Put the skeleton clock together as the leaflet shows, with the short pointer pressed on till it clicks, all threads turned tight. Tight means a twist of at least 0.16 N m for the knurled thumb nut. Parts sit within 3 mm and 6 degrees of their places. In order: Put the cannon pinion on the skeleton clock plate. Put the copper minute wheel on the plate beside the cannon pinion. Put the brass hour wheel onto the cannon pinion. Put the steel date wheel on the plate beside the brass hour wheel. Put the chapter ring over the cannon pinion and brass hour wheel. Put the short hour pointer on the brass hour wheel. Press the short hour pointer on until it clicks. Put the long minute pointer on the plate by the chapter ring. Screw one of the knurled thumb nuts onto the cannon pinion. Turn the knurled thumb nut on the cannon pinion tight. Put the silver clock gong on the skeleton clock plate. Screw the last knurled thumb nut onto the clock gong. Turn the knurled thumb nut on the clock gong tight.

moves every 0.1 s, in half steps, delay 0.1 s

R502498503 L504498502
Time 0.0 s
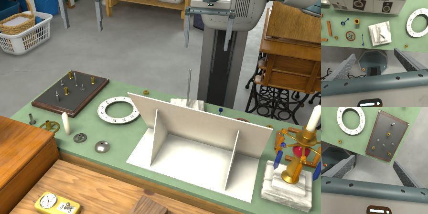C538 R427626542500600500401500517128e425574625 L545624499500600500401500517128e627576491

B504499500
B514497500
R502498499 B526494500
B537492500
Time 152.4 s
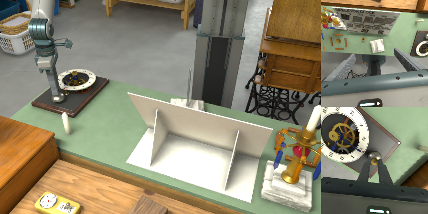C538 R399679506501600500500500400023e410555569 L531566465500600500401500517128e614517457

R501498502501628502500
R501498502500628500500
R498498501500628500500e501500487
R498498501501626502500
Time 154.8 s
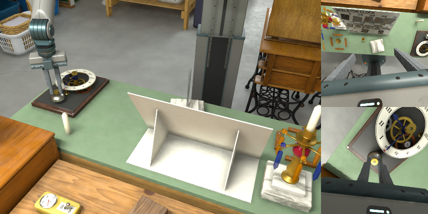C538 R399680506500600500598500521023e410555569 L531566465500600500401500517128e614517457

hold
R501498502500500500500
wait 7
R501498502500492500511
R501498502500454500500
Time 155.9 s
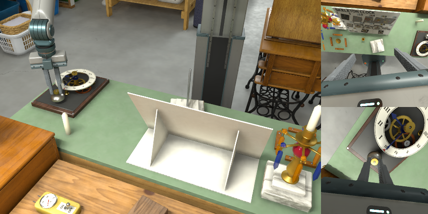C538 R399680506500600500598500520023e410555569 L531566465500600500401500517128e614517457

R499498503500410500500
R502498503500380500500
R502496503500370500500
R502496503500366500500e501500494
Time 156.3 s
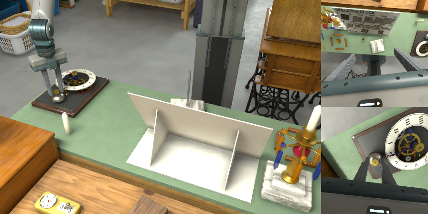C538 R399680506500600501573499568034e410555569 L531566465500600500401500517128e614517457

R501496502498366501500
R503496501498366501500
R503498501500368500500
R503498501500368500500e501500487
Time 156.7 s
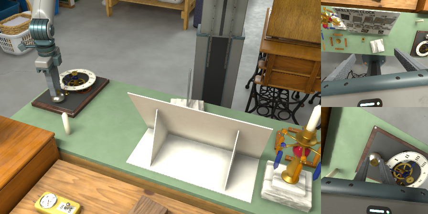C538 R399680506500600500499500600034e410555569 L531566465500600500401500517128e614517457

R503498501500368500500
R503496501500366500500
R502496503500366500500
R502496503500366500500
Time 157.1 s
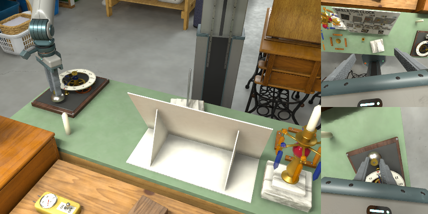C538 R399680506500600500425500566034e410555569 L531566465500600500401500517128e614517457

R502496503500368500500
R503498501498368501500e501500494
R501498502498366501500
R503496501498366501500
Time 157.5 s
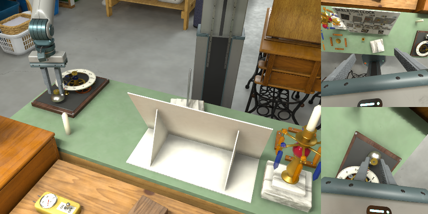C538 R399680506500600500401500490034e410555569 L531566465500600500401500517128e614517457

R503496501501366502500
R504496502501368502500
R502498503500368500500e501500487
R501498502500368500500
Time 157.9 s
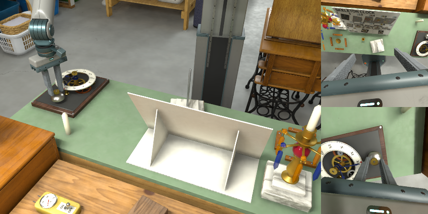C538 R399680506500600500441500419034e410555569 L531566465500600500401500517128e614517457

R501496502500366500500
R503498501500366500500
R504498502500366500500
R503498501500368500500
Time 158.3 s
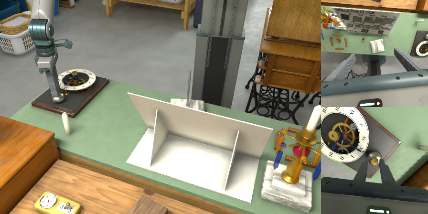C538 R399680506500600501520500402034e410555569 L531566465500600500401500517128e614517457

R502496503500368500500e501500494
R501496502499368498500
R503496501499382498484
R501498502500458500500
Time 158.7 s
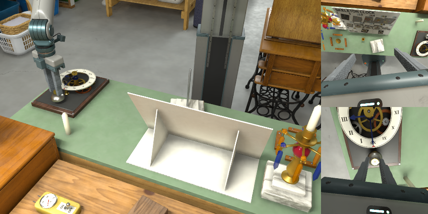C538 R399680506500600501586500448034e410555569 L531566465500600500401500517128e614517457

R504498502498546501500
R499498503498608501500e500498493
R499498503500630500500
R499498503500634500494
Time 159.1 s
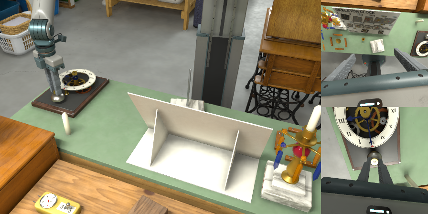C538 R399680506501600500570499428023e410555569 L532566465500600500401500517128e614517457

R501498502501634502500
R501498502501634502500
R501498502500634500500
R501498502500634500500e501500494
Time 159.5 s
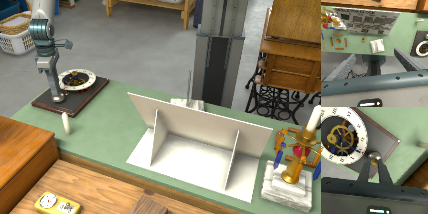C538 R399680506501600500493500400023e410555569 L531566465500600500401500517128e614518457

R501498502500634500500
R501498502501634502500
R501498502500632500500
R500498500500632500500e502500492
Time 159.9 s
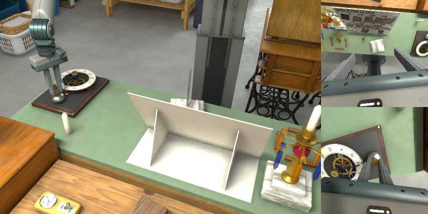C538 R399680506500600500421500438023e410555569 L531566465500600500401500517128e614518457

R500498500500632500500
R500498500500634500500
R500498500500634500500
R498498501500634500500
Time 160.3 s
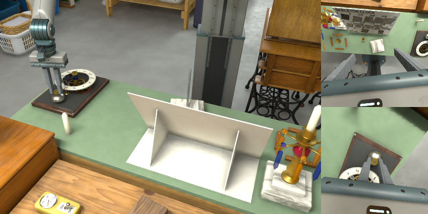C538 R399680506500600500401500516023e410555569 L532566465500600500401500517128e614517457

R498498501500634500500e501500490
R498498501500634500500
R498498501500632500500
R498498501501632502500
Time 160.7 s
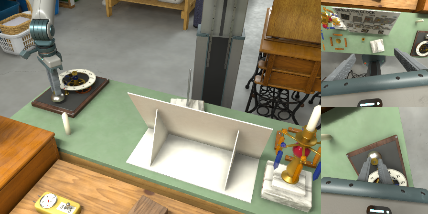C538 R399680506500600500446500584023e410555569 L532566465500600500401500517128e614518457

R498498501499634503500
R498498501499634503500e501500494
R498498501501634502500
R497498502501632502500
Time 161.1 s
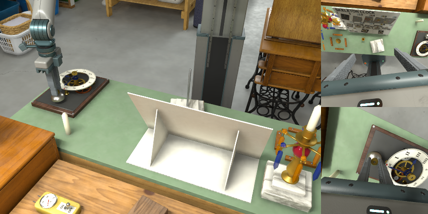C538 R399680506500600500526500597023e410555569 L531566465500600500401500517128e614518457

R497498502501632502500
R498498504501634502500e502500492
R498496504499626503500
R499496503501588502500
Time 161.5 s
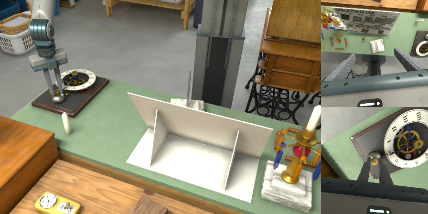C538 R399680506501600500589499546023e410555569 L531566465500600500401500517128e614517457

hold
hold
R499496503498502501500
hold
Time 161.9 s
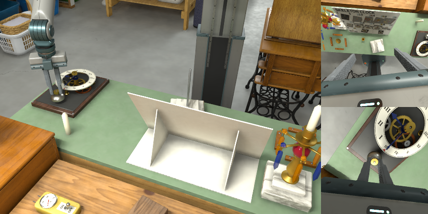C538 R399680506501600501598499520023e410555568 L531566465500600500401500517128e614517457

hold
R501496502500500500500
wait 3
R499496503501452502511
R499496503501406502500
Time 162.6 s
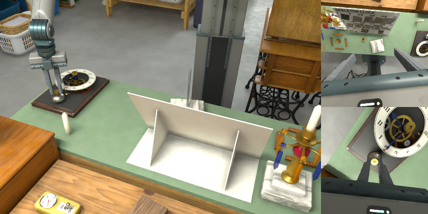C538 R399680506501600500598499519023e410555569 L531566465500600500401500517128e614517457

R499498503500374500500
R502498503500368500500
R502498503500366500500e501500494
R504496502500366500500
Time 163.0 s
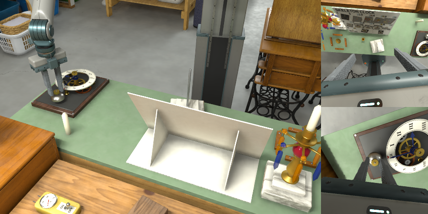C538 R398680506500600500566500575034e410555569 L531566465500600500401500517128e614517457

R503496501500366500500
R503496501500368500500
R503498501500368500500e502500492
R503498501500368500500
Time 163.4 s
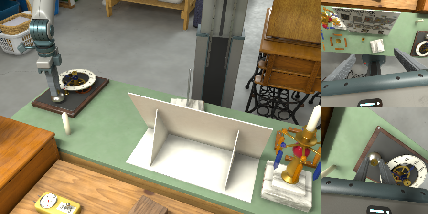C538 R399680506500600500488500599034e410555569 L531566465500600500401500517128e614517457

R503496501500366500500
R502496503500366500500
R502496503500366500500
R502498503500368500500e501500494
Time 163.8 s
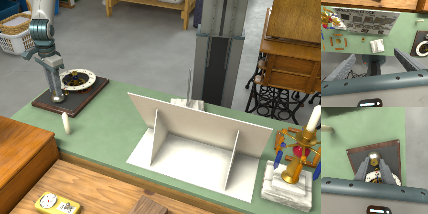C538 R399680506500600500419500558034e410555569 L531566465500600500401500517128e614517457

R503498501500368500500
R503498501500368500500
R503496501500366500500
R501496502498366501500
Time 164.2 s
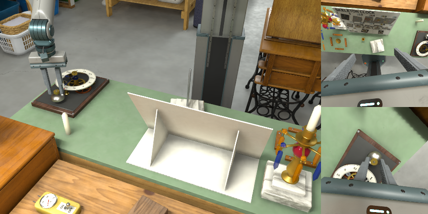C538 R399680506500600500402500479034e410555569 L531566465500600500401500517128e614517457

R501496502498366501500e501500490
R502498503500368500500
R503496501500368500500
R503498501500368500500
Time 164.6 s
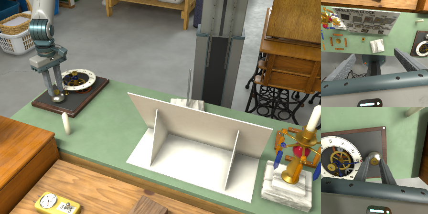C538 R399680506500600500450500414034e410555569 L531566465500600500401500517128e614517457

R503498501500366500500
R502498503500366500500
R502496503498366501500e500500493
R502496503498368501500
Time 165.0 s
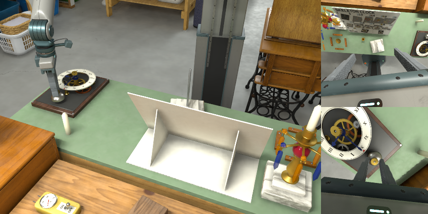C538 R399680506500600501540500408034e410555569 L531566465500600500401500517128e614517457

R503496501500368500500
R503496501500382500484
R503498501500460500500
R499498503500548500500
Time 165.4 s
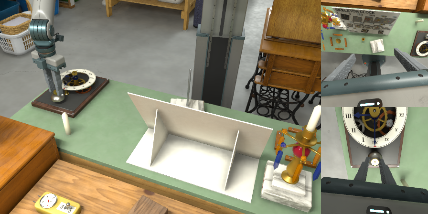C538 R399680506500600500590500456023e410555569 L531566465500600500401500517128e614517457

R499498503500608500500e501500490
R499498503500628500494
R499498503500634500500
R499498503500634500500
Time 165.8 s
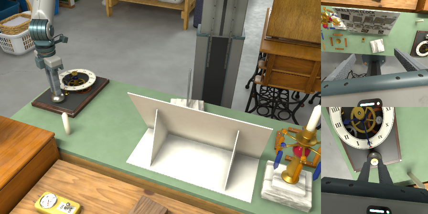C538 R399680506501600500562500421023e410555569 L532566465500600500401500517128e614517457

R501498502501634502500
R501498502501634502500e502500492
R501498502501634502500
R501498502500634500500
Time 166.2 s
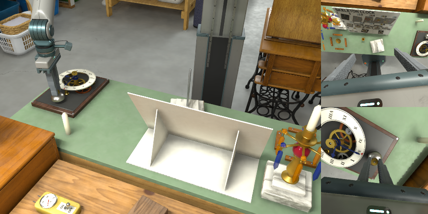C538 R399680506501600500483500401023e410555569 L531566465500600500401500517128e614517457

R501498502500634500500
R501498502500634500500
R501498502500634500500e501500490
R498498501500632500500
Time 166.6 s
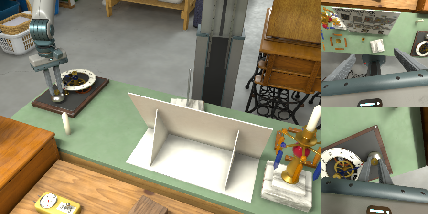C538 R399680506500600499416500447023e410555570 L531566465500600500401500517128e614517457

R498498501500632500500
R498498501500632500500
R498498501500634500500
R498498501500634500500
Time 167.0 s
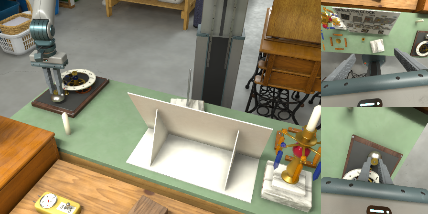C538 R399680506500600500403500526023e410555569 L532566465500600500401500517128e614517457

R498498501500634500500e501500490
R498498501501634502500
R498498501501634502500
R498498501501632502500
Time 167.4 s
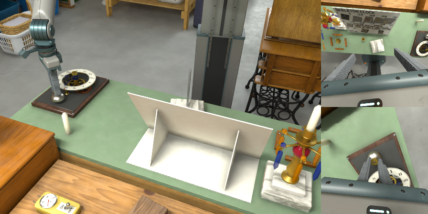C538 R399680506500600500455500589023e410555569 L532566465500600500401500517128e614517457

R498498501501632502500
R497498502501634502500e502500492
R497498502501634502500
R498498504499634503500
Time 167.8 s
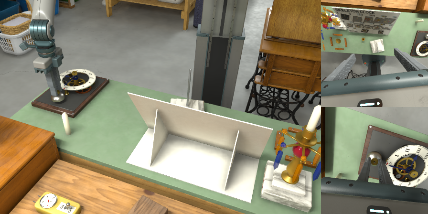C538 R399680506500600500535499594023e410555569 L531566465500600500401500517128e614517457

R498498504501632502500
R499496503501626502500
R499496503501588502500
hold
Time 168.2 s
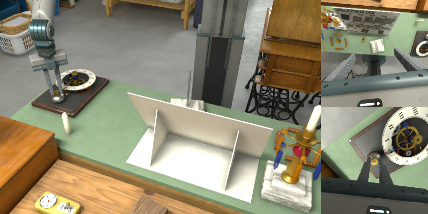C538 R399680506501600500593499538023e410556569 L531566465500600500401500517128e614517457

hold
hold
hold
R499496503498454501511e501498490
